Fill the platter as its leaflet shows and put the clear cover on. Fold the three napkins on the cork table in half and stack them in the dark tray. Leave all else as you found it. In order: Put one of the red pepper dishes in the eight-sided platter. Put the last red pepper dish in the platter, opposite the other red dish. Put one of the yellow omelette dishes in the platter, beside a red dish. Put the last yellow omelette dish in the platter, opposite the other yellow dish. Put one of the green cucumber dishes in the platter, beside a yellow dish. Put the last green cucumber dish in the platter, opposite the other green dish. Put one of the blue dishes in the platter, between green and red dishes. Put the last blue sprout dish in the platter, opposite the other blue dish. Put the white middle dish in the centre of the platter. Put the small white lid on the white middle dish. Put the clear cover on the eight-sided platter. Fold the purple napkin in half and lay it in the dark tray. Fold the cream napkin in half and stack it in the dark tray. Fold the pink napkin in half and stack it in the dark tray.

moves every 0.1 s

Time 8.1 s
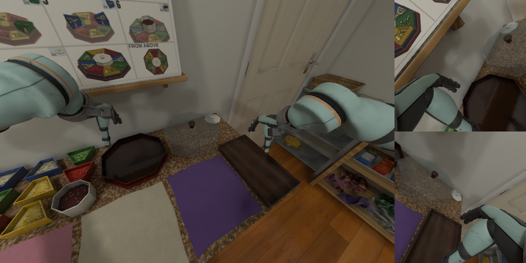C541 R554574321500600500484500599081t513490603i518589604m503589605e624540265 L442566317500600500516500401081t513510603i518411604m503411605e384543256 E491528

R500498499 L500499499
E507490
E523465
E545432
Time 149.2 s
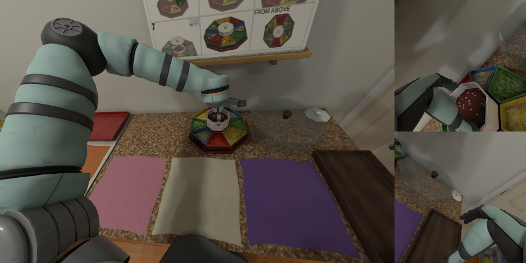C547 R601571277500600500542500591081t513490603i518589604m503589605e628537191 L513590348500600500492500400081t513512603i517410604m503412605e443513314 E526536

hold
L498498499
hold
hold
hold
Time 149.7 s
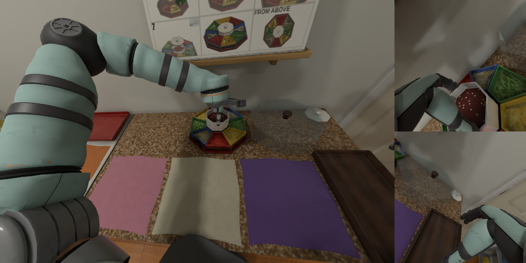C547 R601571277500600500542500591081t513490603i518589604m503589605e628537191 L513590348500600500492500400081t513512603i517410604m503412605e443513314 E526536

L499498500
L499499500500500499500
L499499500500501498500
L499499501500501497500i500510503m501505501
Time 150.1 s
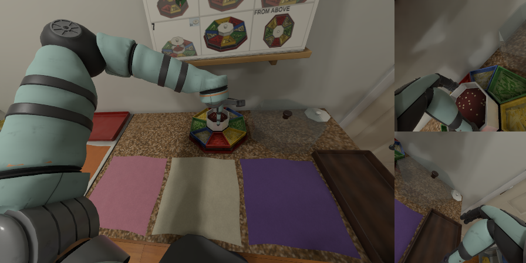C547 R601571277500600500542500591081t513490603i518589604m503589605e628537191 L513590348502600500491500400081t513512603i517410604m503412605e442514314 E526536

L498501500500500497500
L498503499
L499504499
L500505499
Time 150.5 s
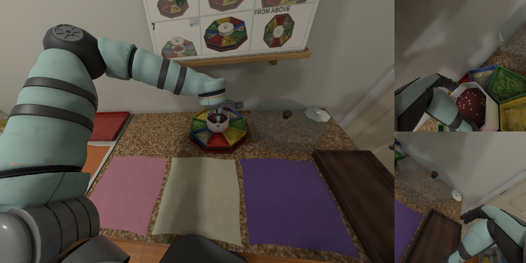C547 R601571277500600500542500591081t513490603i518589604m503589605e628537191 L513592348504600500491500400081t513512603i517410604m504412606e441515314 E526536

L500505499
L499504499
L498504499
L499504499
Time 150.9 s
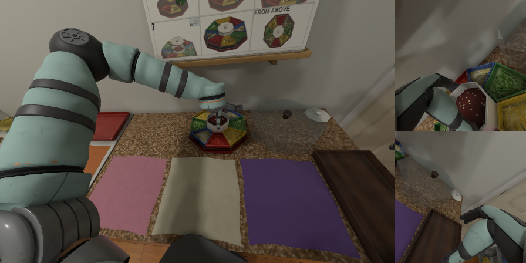C547 R601571277500600500542500591081t513490603i518589604m503589605e628537191 L513595348504600500491500400081t513512603i517411604m504412606e442517315 E526536

L499504499
L499504499
L499504499
L499503500
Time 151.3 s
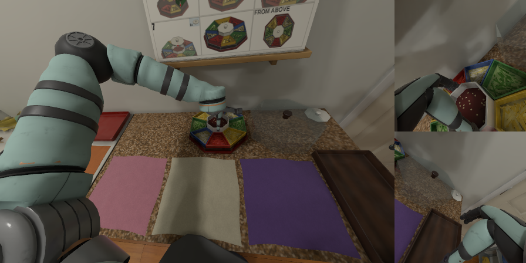C547 R601571277500600500542500591081t513490603i518589604m503589605e628537191 L513598348504600500491500400081t513512603i517411604m504412606e443518316 E526536

L499502500
L499501499
L499500499
L499499499
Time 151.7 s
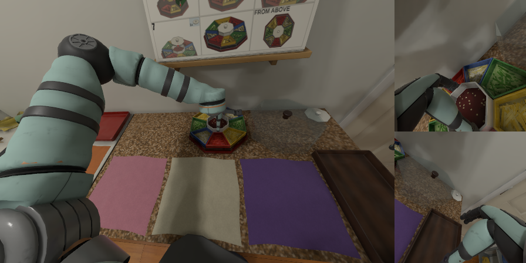C547 R601571277500600500542500591081t513490603i518589604m503589605e628537191 L513599348504600500491500400081t513512603i517411604m504412606e443519316 E526536

L499499499
L499499499
L499499499
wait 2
L499499499t500491503i500505502m500503501
Lt500501500i500499500m500501500
Lm500499500
Lt500501499i500498499m500498499
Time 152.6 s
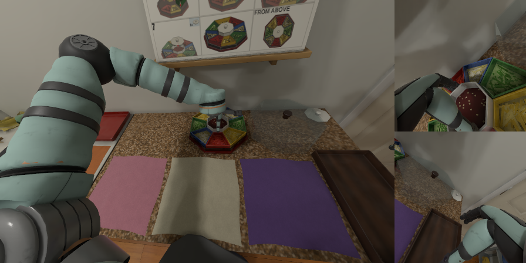C547 R601571277500600500542500591081t513490603i518589604m503589605e628537191 L513600348504600500491500400081t513514602i518409604m504411606e443520316 E526536

Lt500501499i500498499m500497499
Lt500503498i500497498m500497498
Lt500506497i500492495m500493496
Lt500505498i500491494
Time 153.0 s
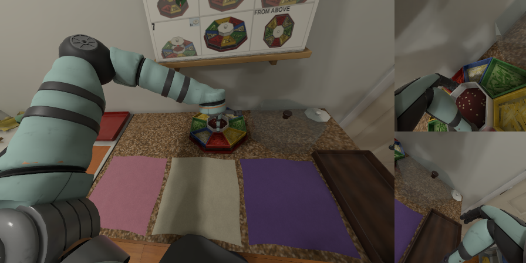C547 R601571277500600500542500591081t513490603i518589604m503589605e628537191 L513600348504600500491500400081t513517600i518409603m504408604e443520316 E526536

Lt500502499i500491494
Li500496497
L499499500
Lt500499500
